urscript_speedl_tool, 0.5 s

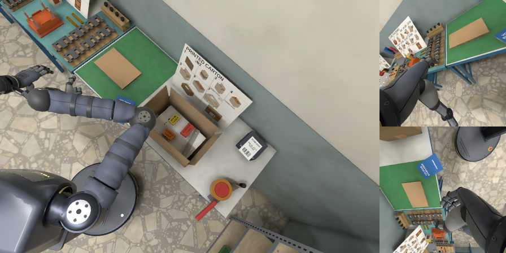R -365 808 397, -1 38 93, 0 93 -38, 42, tips 15 18 124, 21 75 125, 4 75 125, -12 76 122, -28 78 109. L -574 956 445, 0 100 0, -34 0 -94, 96, tips 15 36 106, 21 -129 107, 4 -130 109, -13 -131 104, -31 -125 83. Base. Camera 1969, 12 95 28, 99 -13 0

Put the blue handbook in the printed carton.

speedl(in_tool([0.002, -0.001, -0.001, 0.00, 0.02, 0.01]), a=5) # right
rq_move(143) # right
set_thumb([0.000, 0.000, 0.000]) # right
set_index([0.000, 0.000, 0.000]) # right
set_middle([0.000, 0.000, 0.000]) # right
set_ring([0.000, 0.000, 0.000]) # right
set_little([0.000, 0.000, 0.000]) # right
speedl(in_tool([0.000, 0.000, 0.000, 0.00, 0.00, 0.00]), a=5) # left
rq_move(0) # left
set_thumb([0.000, 0.000, 0.000]) # left
set_index([0.000, 0.000, 0.000]) # left
set_middle([0.000, 0.000, 0.000]) # left
set_ring([0.000, 0.000, 0.000]) # left
set_little([0.000, 0.000, 0.000]) # left
set_base([0.017, -0.002, -0.526])
